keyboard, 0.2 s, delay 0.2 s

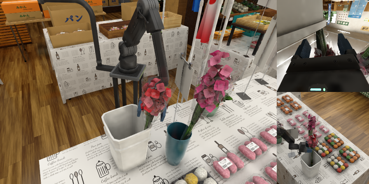R 50 451 472, -13 12 -98, 98 17 -11, 80. Camera 736, 0 59 81, 100 0 0

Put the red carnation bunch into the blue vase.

> a1 f1 s5 x8
